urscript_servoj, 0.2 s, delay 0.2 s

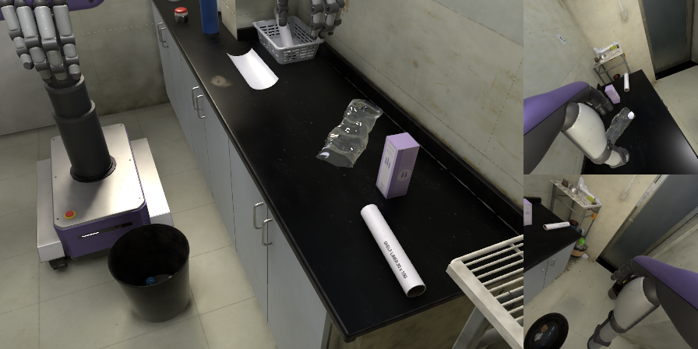R joints 111 9 -82 105 70 -99 93, 657 92 1118, 0 0 -100, 100 0 0, 168, tips 26 -18 216, 37 182 218, 7 183 219, -22 184 213, -49 181 180. L joints -5 72 42 119 70 -87 33, 611 727 1074, 11 -11 -99, -96 -27 -8, 124, tips 27 -7 218, 37 -156 219, 7 -159 219, -22 -160 213, -48 -160 190. Torso joints 388. Camera 1745 172 1578, -71 27 -65, 36 93 -1
servoj([1.9396, 0.1500, -1.4382, 1.8314, 1.2300, -1.7321, 1.6306]) # right
rq_move(0) # right
set_thumb([0.026, -0.018, 0.216]) # right
set_index([0.037, 0.182, 0.218]) # right
set_middle([0.007, 0.183, 0.219]) # right
set_ring([-0.022, 0.184, 0.213]) # right
set_little([-0.049, 0.181, 0.180]) # right
servoj([-0.0857, 1.2483, 0.7354, 2.0800, 1.2252, -1.5132, 0.5695]) # left
rq_move(67) # left
set_thumb([0.027, -0.007, 0.218]) # left
set_index([0.037, -0.156, 0.219]) # left
set_middle([0.007, -0.159, 0.219]) # left
set_ring([-0.022, -0.160, 0.213]) # left
set_little([-0.048, -0.160, 0.190]) # left
set_torso([0.388])

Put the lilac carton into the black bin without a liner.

servoj([1.9388, 0.1497, -1.4385, 1.8300, 1.2312, -1.7318, 1.6289]) # right
servoj([-0.0882, 1.2204, 0.5402, 2.0638, 0.9557, -1.2646, 0.9341]) # left
rq_move(108) # left
set_thumb([0.027, -0.019, 0.218]) # left
set_index([0.037, -0.143, 0.219]) # left
set_middle([0.007, -0.142, 0.219]) # left
set_ring([-0.022, -0.147, 0.213]) # left
set_little([-0.048, -0.146, 0.191]) # left
